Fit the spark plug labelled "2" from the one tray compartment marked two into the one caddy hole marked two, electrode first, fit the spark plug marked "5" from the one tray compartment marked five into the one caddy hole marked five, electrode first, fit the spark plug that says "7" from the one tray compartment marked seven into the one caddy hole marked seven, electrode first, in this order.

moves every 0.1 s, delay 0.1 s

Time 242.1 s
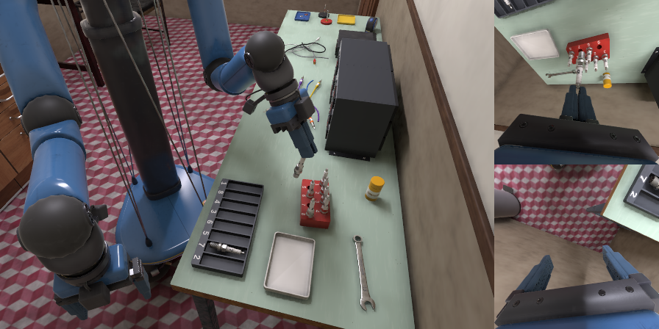C546 R443642301500600500595500532094e406597370 L536622372544583465560502580006e482618450

L518500517497503495500
L509499509499501497500
hold
hold
hold
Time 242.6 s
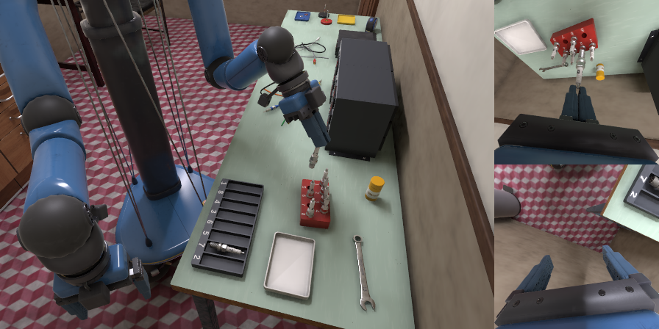C546 R443642301500600500595500532094e406597370 L543622378548579461563500577006e482621458

L500507500498500497490
L501515500496500495500
L501524501497500496500
L500530500
L499530500
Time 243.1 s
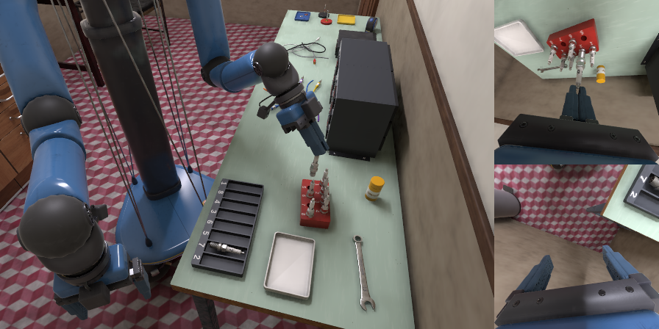C546 R443642301500600500595500532094e406597370 L543630378552575458563500577005e479623464

L499525500
L499518501
L500510501
L500506500
L500505500
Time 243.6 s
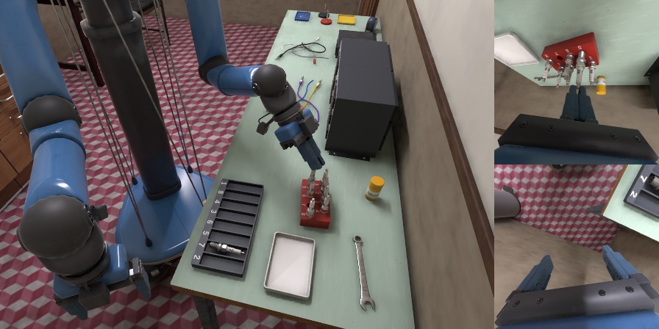C546 R443642301500600500595500532094e406597370 L543640378552575458563500577005e476624468

L499503500
hold
hold
L500503500
L500507500
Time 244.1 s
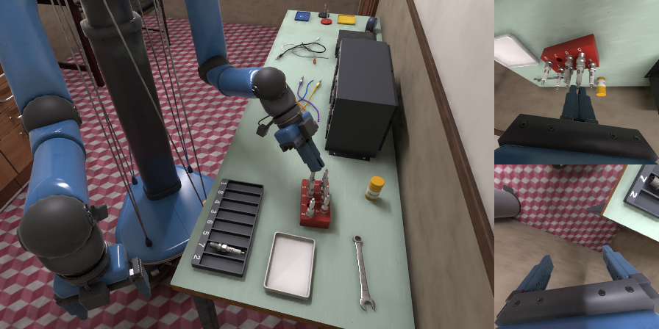C546 R443642301500600500595500532094e406597370 L543642378552574458563500577005e476624469

L500509501
L500508501
L500504500
hold
hold
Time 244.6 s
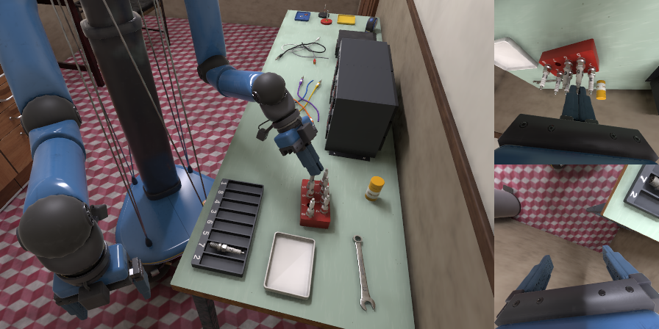C546 R443642301500600500595500532094e406597370 L543645378552574458563500577005e475625470

L500502500500500500510
L500502500500500500508
hold
hold
hold
hold
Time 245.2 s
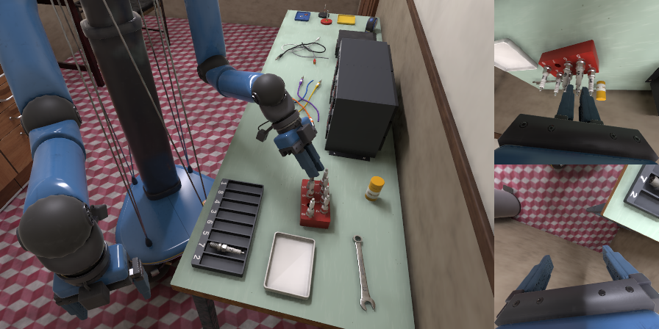C546 R443642301500600500595500532094e406597370 L543646378552574458563500577013e475625470

L499494500
L498485499
L491482493501498502500
L478486483503495506500
L468492475505493510500
